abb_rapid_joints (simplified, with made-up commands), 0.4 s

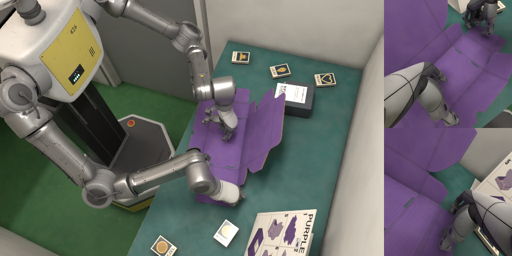R joints 36 22 -31 84 28 -77 30, 707 -171 10, -20 4 -98, 97 15 -19, 28, tips 15 20 122, 17 83 123, 7 47 81, -11 44 71. L joints 43 23 -44 96 51 -96 58, 582 42 46, -57 -13 -81, -82 12 56, 61, tips 10 3 133, 16 -102 136, 7 -47 80, -11 -44 71. Torso joints 759. Base. Camera 874 -486 1188, -29 39 -87, 91 39 -13
T_ROB_R: MoveAbsJ [36.2,22.4,-31.3,83.7,28.5,-77.2,30.3], v10, fine, tool0;
T_ROB_R: g_MoveTo 28.4;
T_ROB_R: Set_thumb [14.7,20.4,122.3];
T_ROB_R: Set_index [16.5,82.9,123.3];
T_ROB_R: Set_middle [6.7,47.1,80.8];
T_ROB_R: Set_ring [-10.8,43.7,71.3];
T_ROB_L: MoveAbsJ [42.8,22.5,-44.1,95.6,51.2,-96.1,57.9], v10, fine, tool0;
T_ROB_L: g_MoveTo 60.8;
T_ROB_L: Set_thumb [9.9,2.7,133.2];
T_ROB_L: Set_index [15.8,-101.6,135.9];
T_ROB_L: Set_middle [6.5,-47.0,80.4];
T_ROB_L: Set_ring [-11.2,-43.6,71.2];
Set_torso [758.9];
Set_base [0.0,0.0,0.0];

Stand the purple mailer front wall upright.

T_ROB_R: MoveAbsJ [31.4,23.0,-30.8,91.5,23.6,-83.0,37.0], v100, fine, tool0;
T_ROB_R: g_MoveTo 26.5;
T_ROB_R: Set_thumb [15.0,20.9,122.2];
T_ROB_R: Set_index [16.5,78.8,123.4];
T_ROB_R: Set_middle [6.6,46.3,80.4];
T_ROB_R: Set_ring [-10.7,43.8,71.3];
T_ROB_L: MoveAbsJ [42.9,22.4,-44.1,95.1,51.4,-96.1,57.8], v10, fine, tool0;
T_ROB_L: g_MoveTo 67.2;
T_ROB_L: Set_thumb [9.8,2.6,133.2];
T_ROB_L: Set_index [16.3,-114.9,132.6];
T_ROB_L: Set_middle [6.6,-47.0,80.4];
T_ROB_L: Set_ring [-11.2,-43.5,71.2];
Set_base [-0.1,0.0,0.0];
